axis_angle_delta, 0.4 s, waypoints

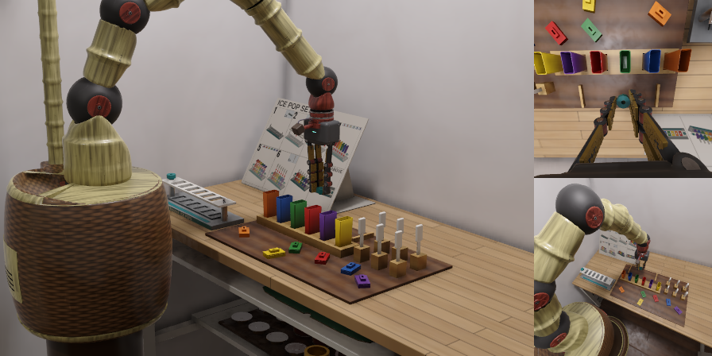R 623 -37 130, 1 -1 -100, -26 97 -1, 25. Base. Camera -406 -1923 767, 40 87 -28, 91 -42 0

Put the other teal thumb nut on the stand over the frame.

position: -12.3 9.6 2.4; rotation: 0.23 0.12 -0.96 1.9; gripper: 1.6
